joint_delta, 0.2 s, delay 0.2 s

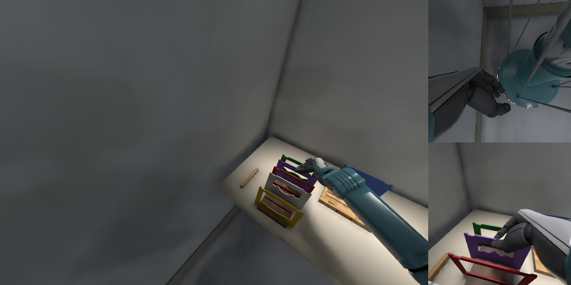R joints 31 38 -34 91 16 -50 88, 607 -272 904, 40 46 -80, 77 -64 2, 0, tips 15 40 125, 17 56 126, 7 43 74. L joints -38 31 -19 89 40 -34 6, -1 238 612, -60 -28 -75, -80 14 58, 26, tips 15 -26 125, 22 -67 125, 4 -67 125. Torso joints 360. Base. Camera 134 12 1424, 75 11 -66, 14 -99 0

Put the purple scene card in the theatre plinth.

R505508505519510480498500t500507497i500494497m500500497 L500500500500500500500499t500500500i501500500m500501500 B500500500
